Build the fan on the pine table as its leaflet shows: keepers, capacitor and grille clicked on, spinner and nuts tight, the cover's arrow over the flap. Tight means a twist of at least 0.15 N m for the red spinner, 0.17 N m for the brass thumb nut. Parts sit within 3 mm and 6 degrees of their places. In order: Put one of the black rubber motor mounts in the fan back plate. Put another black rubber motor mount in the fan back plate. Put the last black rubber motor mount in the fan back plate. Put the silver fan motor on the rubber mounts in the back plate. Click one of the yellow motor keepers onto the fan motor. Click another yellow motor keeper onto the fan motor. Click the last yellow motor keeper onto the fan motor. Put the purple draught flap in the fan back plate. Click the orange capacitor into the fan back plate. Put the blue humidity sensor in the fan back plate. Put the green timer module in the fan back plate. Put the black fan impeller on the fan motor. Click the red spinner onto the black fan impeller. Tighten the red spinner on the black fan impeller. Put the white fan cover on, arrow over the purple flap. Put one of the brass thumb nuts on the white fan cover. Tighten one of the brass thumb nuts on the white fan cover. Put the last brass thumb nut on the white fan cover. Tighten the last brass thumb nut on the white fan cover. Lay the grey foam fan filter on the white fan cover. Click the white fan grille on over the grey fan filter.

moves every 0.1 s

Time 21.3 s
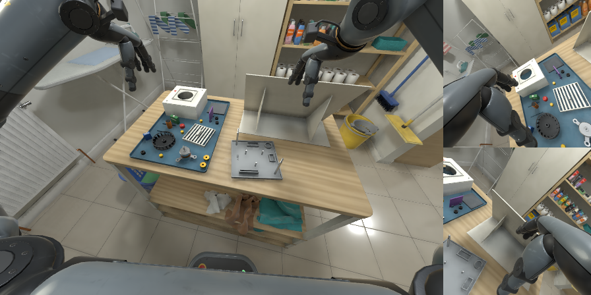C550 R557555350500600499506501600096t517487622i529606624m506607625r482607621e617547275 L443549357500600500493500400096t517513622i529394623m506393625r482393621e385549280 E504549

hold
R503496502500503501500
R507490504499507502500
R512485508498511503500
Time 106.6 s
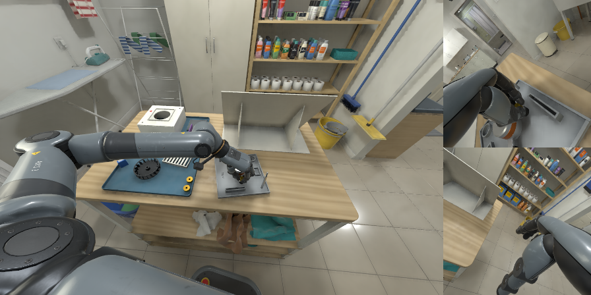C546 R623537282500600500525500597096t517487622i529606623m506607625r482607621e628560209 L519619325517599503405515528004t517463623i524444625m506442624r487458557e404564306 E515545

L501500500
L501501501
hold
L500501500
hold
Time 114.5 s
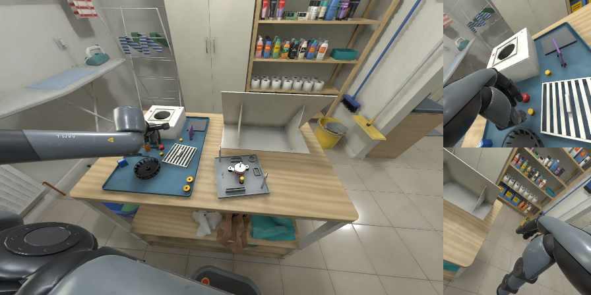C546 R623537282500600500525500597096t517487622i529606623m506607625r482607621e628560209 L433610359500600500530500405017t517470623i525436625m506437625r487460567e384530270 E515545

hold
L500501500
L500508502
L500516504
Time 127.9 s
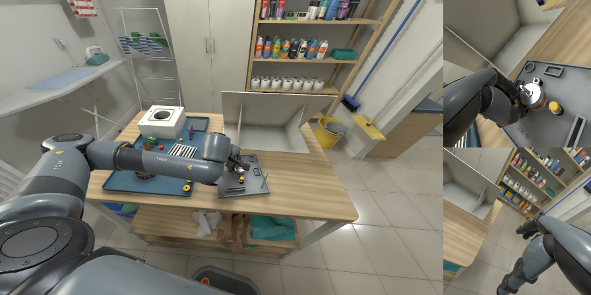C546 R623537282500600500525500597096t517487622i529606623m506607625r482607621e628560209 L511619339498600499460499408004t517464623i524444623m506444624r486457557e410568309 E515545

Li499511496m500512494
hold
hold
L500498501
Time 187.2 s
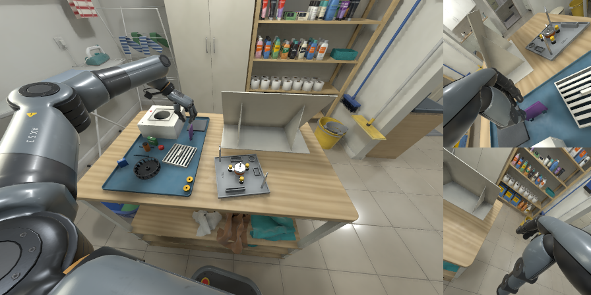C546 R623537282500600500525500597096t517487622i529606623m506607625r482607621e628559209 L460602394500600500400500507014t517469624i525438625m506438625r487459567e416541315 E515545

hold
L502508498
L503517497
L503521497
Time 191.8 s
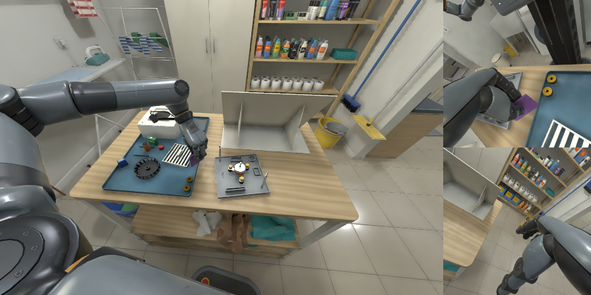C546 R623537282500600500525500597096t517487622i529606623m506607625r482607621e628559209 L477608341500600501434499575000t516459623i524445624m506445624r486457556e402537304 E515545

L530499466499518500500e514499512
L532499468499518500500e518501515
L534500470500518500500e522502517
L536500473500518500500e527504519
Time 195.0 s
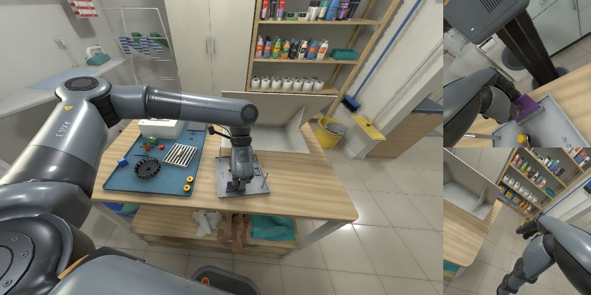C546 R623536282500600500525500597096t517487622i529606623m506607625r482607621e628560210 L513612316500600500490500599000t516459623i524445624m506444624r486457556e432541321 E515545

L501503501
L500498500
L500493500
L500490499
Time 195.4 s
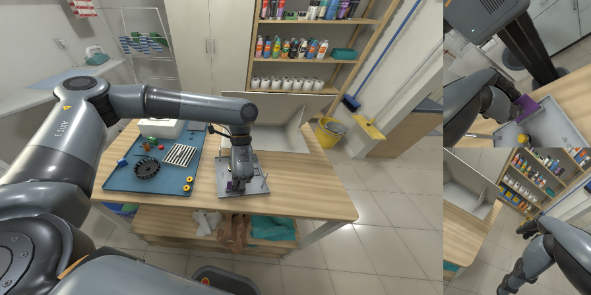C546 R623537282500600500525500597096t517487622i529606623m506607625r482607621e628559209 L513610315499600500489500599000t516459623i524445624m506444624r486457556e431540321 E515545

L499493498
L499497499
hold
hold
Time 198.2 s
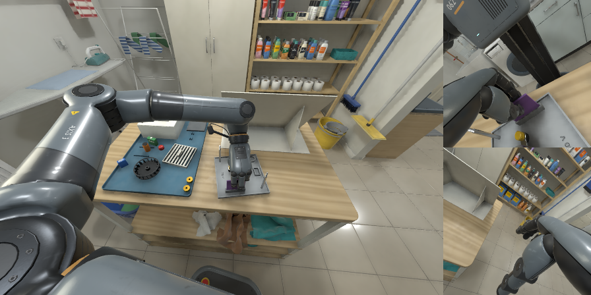C546 R623537282500600500525500597096t517487622i529606623m506607625r482607621e628560209 L512613317502599490490510599000t516459623i524444625m506445624r486457556e432545321 E515545

L500508499
L500509499
L500506500
L499503500
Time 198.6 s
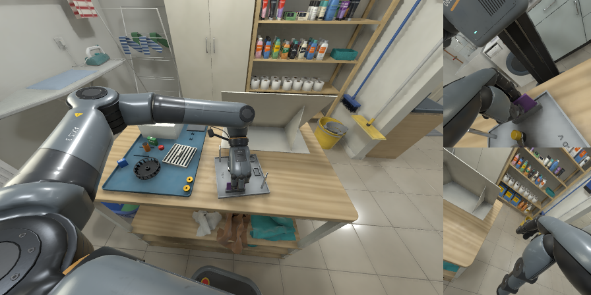C546 R623537282500600500525500597096t517487622i529606623m506607625r482607621e628560209 L512616317502599490490510599000t516459623i524444625m506445624r486457556e432546322 E515545

hold
L500500500
hold
hold
hold
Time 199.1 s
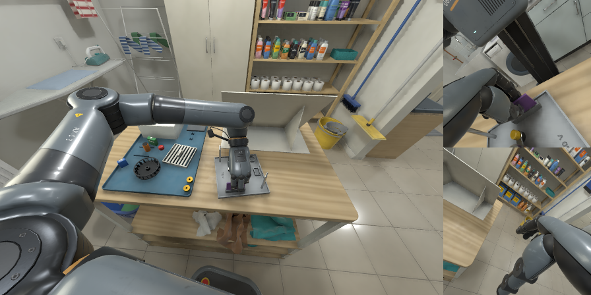C546 R623537282500600500525500597096t517487622i529606623m506607625r482607621e628560209 L512616317502599490490510599000t516459623i524444625m506444624r486457556e432547322 E515545

hold
hold
L501500500
hold
L500500500
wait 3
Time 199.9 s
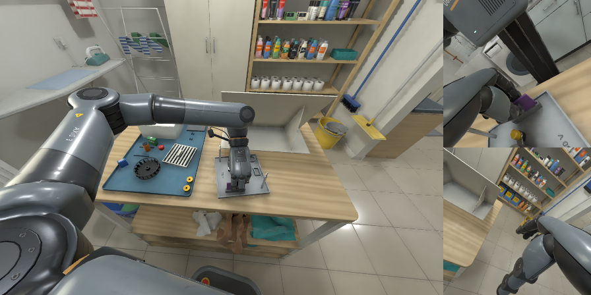C546 R623537282500600500525500597096t517487622i529606623m506607625r482607621e628560209 L512616317502599490490510599000t516459623i524444625m506445624r486457556e432547322 E515545

Lt502487495i499507497m500507497
Lt501500500i500501500m500501500
Lt500501500i500499500m500499500
Lt500501500i500498500m500498500
Lt500501500i500498500m500498500
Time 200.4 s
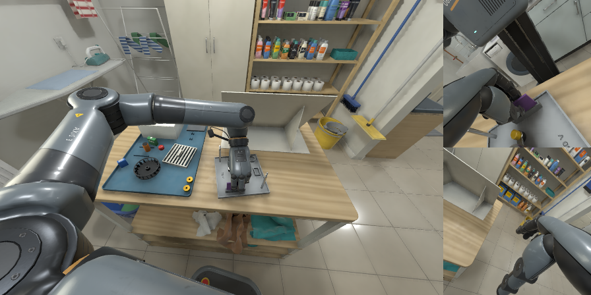C546 R623537282500600500525500597096t517487622i529606623m506607625r482607621e628560209 L512616317502599490490510599002t516461624i524443625m506443625r486457556e432547322 E515545

Lt500502500i500497500m500497500
Lt500503500
Lr500501502
Lt500503500r500501505
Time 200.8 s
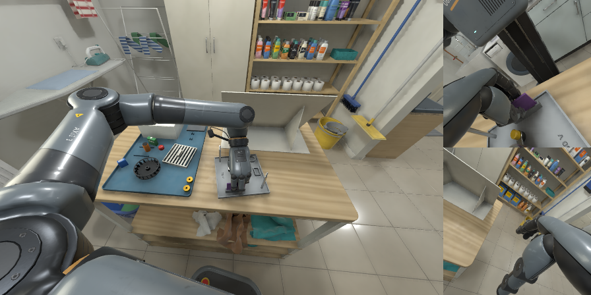C546 R623537282500600500525500597096t517487622i529606623m506607625r482607621e628560209 L512616317502599490490510599008t516464624i525440625m506440625r487458557e432547322 E515545

Lr500503506
L500493500r500502506
L500482499r500501505
L495475502500498500500t500505500i500496500m500495500r500500504e491485496
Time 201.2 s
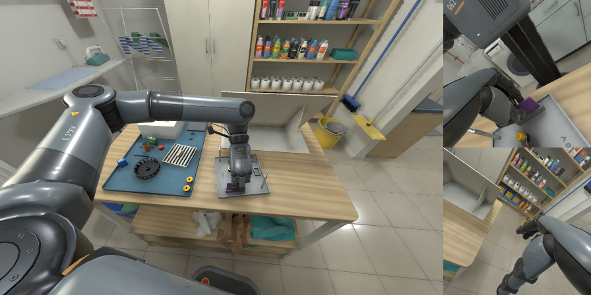C546 R623537282500600500525500597096t517487622i529606623m506607625r482607621e628560209 L512611317502599490489510599010t516466624i525440625m506440625r487460565e432545321 E515545

L486473507501494501500t501511500i501490500m500490500e483483493
L474476513502489501500t501513500i501488500m500488500e471484488
L462484518501484502500e463487483
L455491523501482502500e460491479
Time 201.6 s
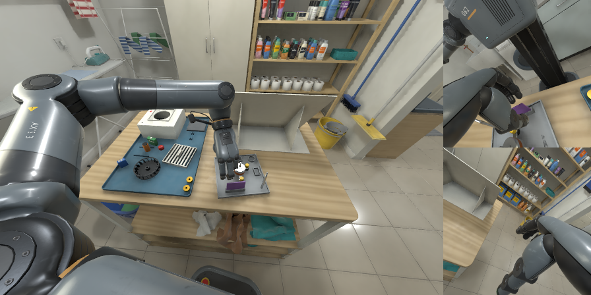C546 R623537282500600500525500597096t517487622i529606623m506607625r482607621e628560209 L502603322502600492474508596033t517478624i526429625m506428625r487460566e420538316 E515545

L452495524501481502500e461493476
L452497524500482502500e465493475
L452498525500482502500e470493475
L451498525501482502500
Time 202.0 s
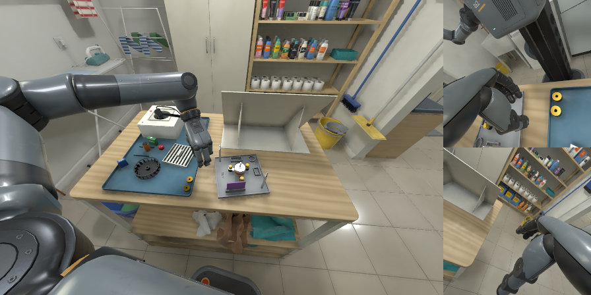C546 R623537282500600500525500597096t517487622i529606623m506607625r482607621e628560209 L481601333501600494448506585036t517479624i526427625m506427625r487460566e404535305 E515545

L451499525501482502500
L451500525501482501500
L451500525500482501500
L452500525500483502500
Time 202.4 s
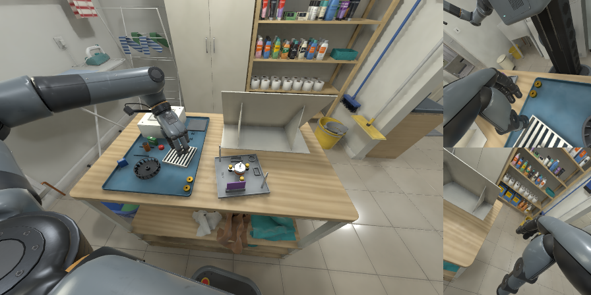C546 R623536282500600500525500597096t517487622i529606623m506607625r482607621e628559209 L457601346501600495424504565036t517479624i526427625m506427625r487460566e395534295 E515545

L452500525501483502500
L451500525501482501500e492496487
L451501525501482501500
L452501524501482501500
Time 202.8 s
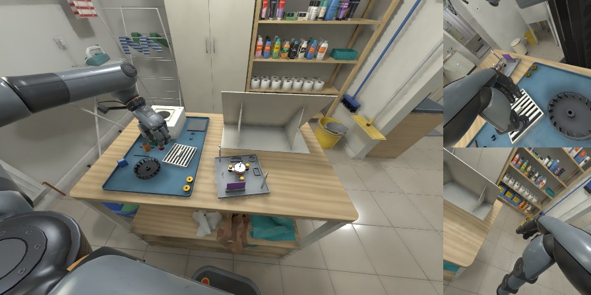C546 R623537282500600500525500597096t517487622i529606623m506607625r482607621e628560209 L435601357501600496409503542036t517479624i526427625m506427625r487460566e392534290 E515545

L452502524501481502500
L454502524502482502500
L458502522502483501500
L466503517502485501500
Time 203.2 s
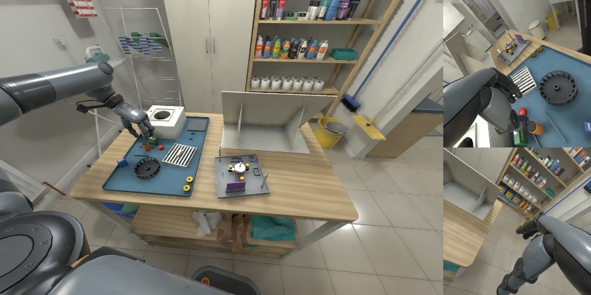C546 R623537282500600500525500597096t517487622i529606623m506607625r482607621e628560209 L416602366501600498401501516036t517479624i526427625m506427625r487460566e391535289 E515545

L476505512502489501500
L486504507502494501500
hold
hold
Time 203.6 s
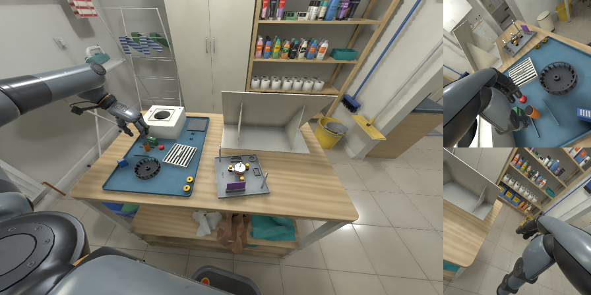C546 R623537282500600500525500597096t517487622i529606623m506607625r482607621e628560209 L410603369500600500400500508036t517479624i526427625m506427625r487460566e390536289 E515545

L501500500500500500500
L500500500
hold
L501505500
L505514500
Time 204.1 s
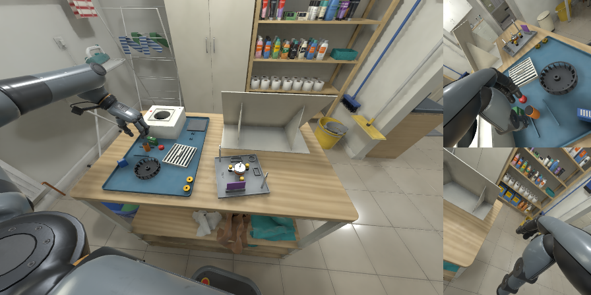C546 R623537282500600500525500597096t517487622i529606623m506607625r482607621e628560209 L411604369500600500400500508036t517479624i526427625m506427625r487460566e390536289 E515545

L507521500
L506524500e503503505
L504523500
L502519500
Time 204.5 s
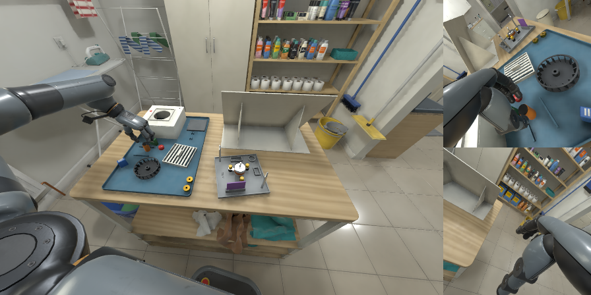C546 R623537282500600500525500597096t517487622i529606623m506607625r482607621e628559209 L413613369500600500400500508036t517479624i526427625m506427625r487460566e391538292 E515545

L500516499
L500512500
L499508500
hold
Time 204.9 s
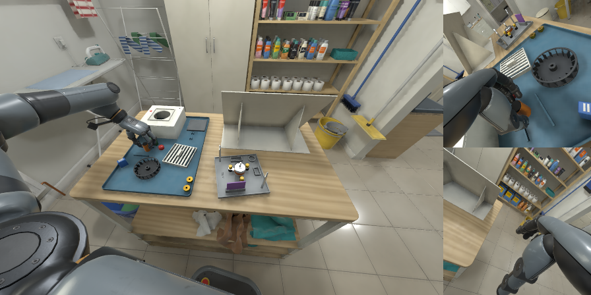C546 R623536282500600500525500597096t517487622i529606623m506607625r482607621e628559209 L413619369500600500400500508036t517479624i526427625m506427625r487460566e392540293 E515545

hold
Lt500497500i500503500m500504500
Lt500495500i499506500m500506500
Lt500495500
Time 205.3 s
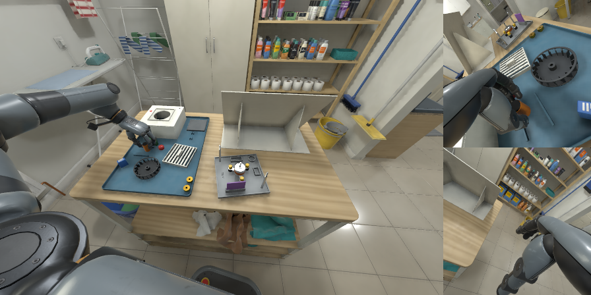C546 R623536282500600500525500597096t517487622i529606623m506607625r482607621e628559209 L413619369500600500400500508031t517477624i526430625m506430625r487460566e392540293 E515545

Lt500495500i499506500m500506500
Lt500496500i499506500m500506500
Lt500496500i499506500m500506500
Lt499496500i499506500m500506500
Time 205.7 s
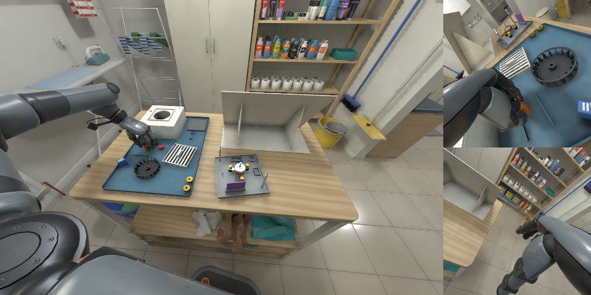C546 R623537282500600500525500597096t517487622i529606623m506607625r482607621e628559209 L413619369500600500400500508020t517473624i525437625m506437625r487460566e392540293 E515545

Lt500495499i500503499m500503499
Lt501483495i499508497m500508496r500499498
Lt503471489i499513495m500513493r500500497
Lt504469487i499515494m500515492
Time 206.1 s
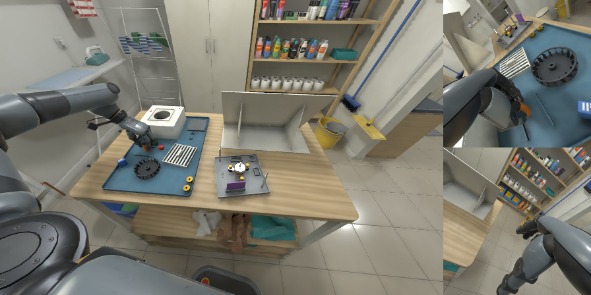C546 R623536282500600500525500597096t517487622i529606623m506607625r482607621e628559209 L413619369500600500400500508016t517471623i525438625m506438625r487459565e392540293 E515545

Lt504469488i499516494m500516493r500500497
Lt504470488r500500497
hold
Lm500516492r500500497
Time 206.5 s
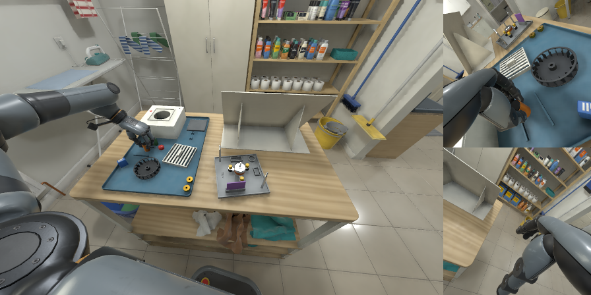C546 R623537282500600500525500597096t517487622i529606623m506607625r482607621e628559209 L413619369500600500400500508016t517470623i525439625m506438625r487460562e392540293 E515545

L501498500
L501490500
L501480500r500499498
L508473501500501500500
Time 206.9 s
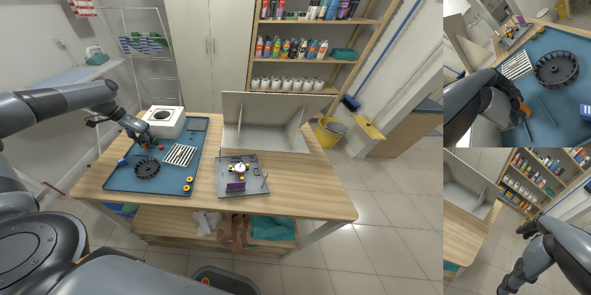C546 R623536282500600500525500597096t517487622i529606623m506607625r482607621e628559209 L413617369500600500400500508016t517470623i525439625m506438625r487460559e391539292 E515545

L519472502500503500500
L534478504500504500500r500499499
L546485505499504500500
L552491504499504500500e510496512
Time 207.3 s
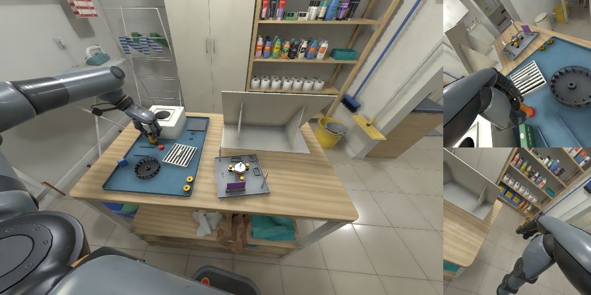C546 R623536282500600500525500597096t517487622i529606623m506607625r482607621e628559210 L424606370500600500401500513016t517470623i525439625m506438625r487458557e393537293 E515545

L553495503500503500500e510497512
L553498501e510498512
L552500499500501499500
L552501498500500499500
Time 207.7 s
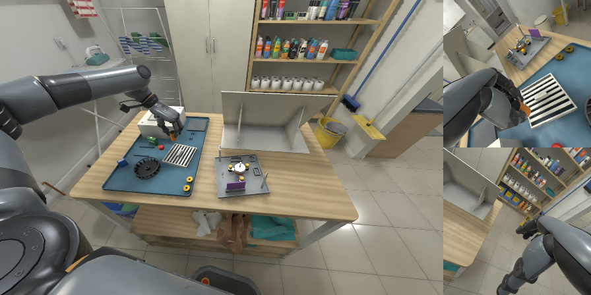C546 R623537282500600500525500597096t517487622i529606623m506607625r482607621e628559209 L450604371500600500401500517016t517470623i525439625m506438625r487458557e397536299 E515545

L553502497
L553502495501498500500e512499512
L552503494501497500500e514496512
L552503493500496499500
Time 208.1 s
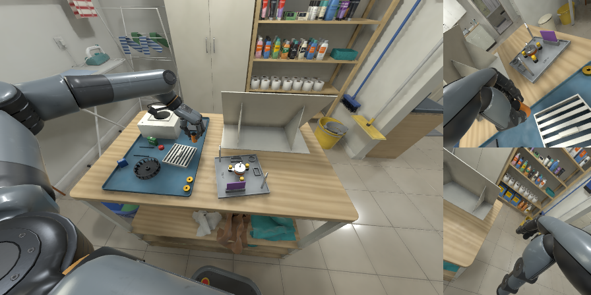C546 R623537282500600500525500597096t517487622i529606623m506607625r482607621e628560209 L473606369499600500401499514016t517470623i525439625m506438625r487458557e403536304 E515545

L552504492500495499500
L552504492500494500500
L551504491500493500500e520496513
L551504489500492499500e521493512
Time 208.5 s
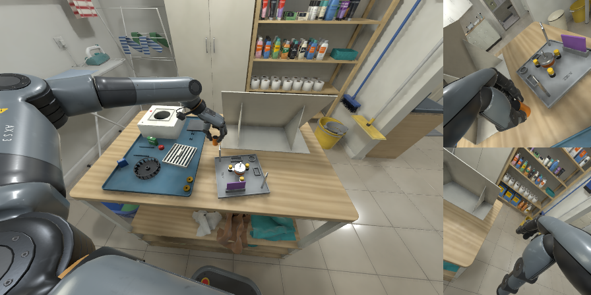C546 R623536282500600500525500597096t517487622i529606623m506607625r482607621e628559209 L496607366499600499400499505016t517470623i525439625m506438625r487458557e412535311 E515545

L551505488501492499500
L551506486501491500500
L550506485500489500500e529489511
L547506485500488499500e531484509
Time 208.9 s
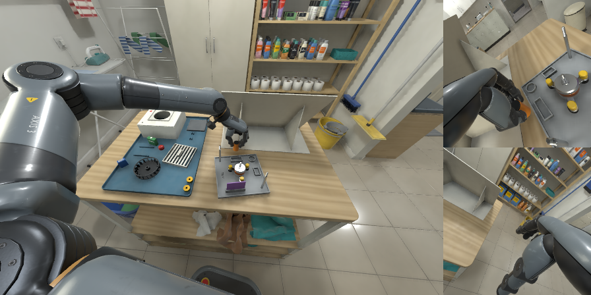C546 R623537282500600500525500597096t517487622i529606623m506607625r482607621e628560209 L516609361499600499400499494016t517470623i525439625m506438625r487458557e423532316 E515545

L541506485501488499500
L531506487501490500500
L520506491500493500500
L509504496500496499500
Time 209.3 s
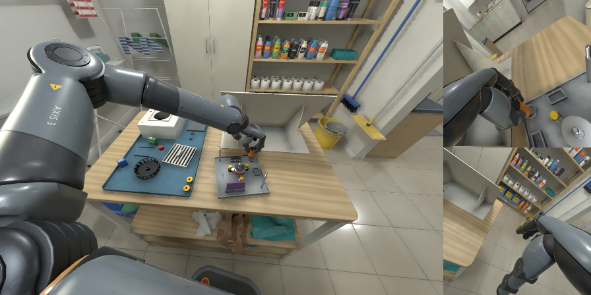C546 R623537282500600500525500597096t517487622i529606623m506607625r482607621e628560209 L533613355499600499403499477016t517470623i525439625m506438625r487458557e434527319 E515545

hold
hold
hold
L500500500
